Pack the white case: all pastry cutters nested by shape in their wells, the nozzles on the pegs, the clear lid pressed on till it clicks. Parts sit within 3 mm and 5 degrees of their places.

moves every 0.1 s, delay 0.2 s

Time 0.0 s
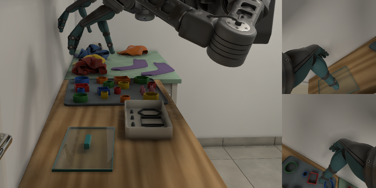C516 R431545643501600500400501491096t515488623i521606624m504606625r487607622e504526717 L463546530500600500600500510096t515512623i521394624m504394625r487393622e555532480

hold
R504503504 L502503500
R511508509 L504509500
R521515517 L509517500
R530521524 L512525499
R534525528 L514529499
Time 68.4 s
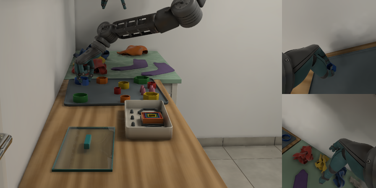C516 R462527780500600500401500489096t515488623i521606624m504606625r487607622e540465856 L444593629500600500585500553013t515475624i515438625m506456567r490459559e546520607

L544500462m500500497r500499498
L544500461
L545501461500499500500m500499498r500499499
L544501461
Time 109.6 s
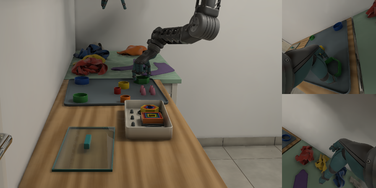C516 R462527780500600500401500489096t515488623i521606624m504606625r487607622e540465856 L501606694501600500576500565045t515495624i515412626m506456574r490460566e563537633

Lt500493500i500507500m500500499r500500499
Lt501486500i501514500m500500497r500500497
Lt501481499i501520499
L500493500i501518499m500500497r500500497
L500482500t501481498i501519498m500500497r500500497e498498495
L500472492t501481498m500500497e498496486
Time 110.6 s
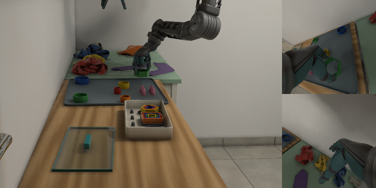C516 R462527780500600500401500489096t515488623i521606624m504606625r487607622e540465856 L501593687500600500577500564040t515491624i515416626m506456567r490459559e564534623

L502500441e513472451
L502501441500501500500m500499497r500499498e513468453
L502500442500501500500e512465456
L502501441500502500500
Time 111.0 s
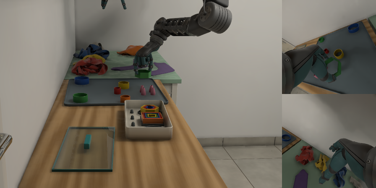C516 R462527780500600500401500489096t515488623i521606624m504606625r487607622e540465856 L502592666500600500578500563040t515491624i515416626m506456564r490458557e569526608

L502500441
L502500441500501499500
L502500442500502499500
L502501441
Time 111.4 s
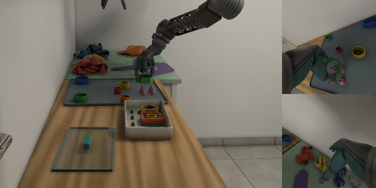C516 R462527780500600500401500489096t515488623i521606624m504606625r487607622e540465856 L504592639500600500579500561040t515491624i515416626m506455563r490458556e575507588

L502501441500502500500
L502500442
L502500441500501500500
L502500441500501500500
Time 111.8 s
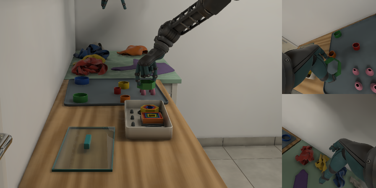C516 R462527780500600500401500489096t515488623i521606624m504606625r487607622e540465856 L506593616500600500581500559040t515491624i515416626m506455563r490458556e578490579

L502500441500502500500t500482498i502518498r499499500
L502501442
L502502441500501500500
L502504449499501500500
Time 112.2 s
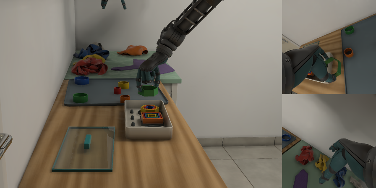C516 R462527780500600500401500489096t515488623i521606624m504606625r487607622e540465856 L507592595500600500582500557040t515491624i515416626m506455563r490457556e579479575

L501506464
L501507482500501500500
L501505493
hold
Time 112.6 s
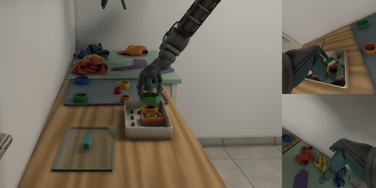C516 R462527780500600500401500489096t515488623i521606624m504606625r487607622e540465856 L508594577500600500583500556040t514491624i516416626m506455563r489457556e579473574

hold
hold
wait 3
L499503500
L499507500
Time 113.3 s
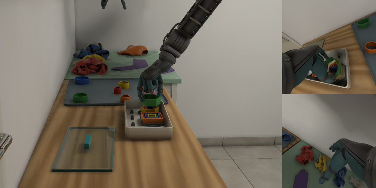C516 R462527780500600500401500489096t515488623i521606624m504606625r487607622e540465856 L508595576500600500583500556040t514491624i516416626m506455563r489457556e579473574

L500514501
L500519500
L500520501
L500516500e498515504
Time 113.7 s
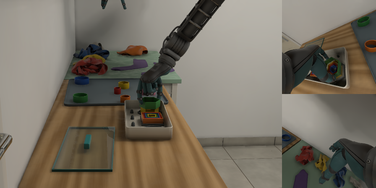C516 R462527780500600500401500489096t515488623i521606624m504606625r487607622e540465856 L508599576500600500583500556040t514491624i516416626m506455563r489457556e579476575

L500510499e497508502
L500506499t502482498i501517498
hold
hold
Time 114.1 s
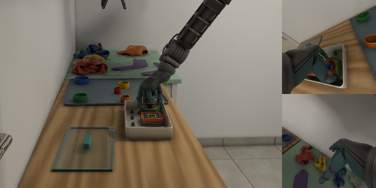C516 R462527780500600500401500489096t515488623i521606624m504606625r487607622e540466856 L508605576500600500583500556040t514491624i515416626m506455563r489457556e579483576

hold
Lt501491500i501509500
Lt499500500i500501500
Lt500502500i500498500
L500500500t500504500i500496500
L500499500
L500497500
L500488500m500501503r500501503
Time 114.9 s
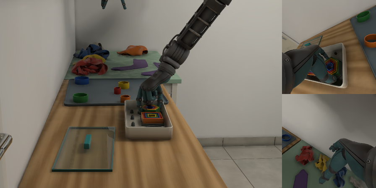C516 R462527780500600500401500489096t515488623i521606624m504606625r487607622e540465856 L508605576500600500583500556045t515494624i515413625m506455563r489457556e579483576

L499478502m500501507r500501505
L493472512m500502507r500501505
L487473526m500500506r501501505
L481482539i499500500m500500505r501501504
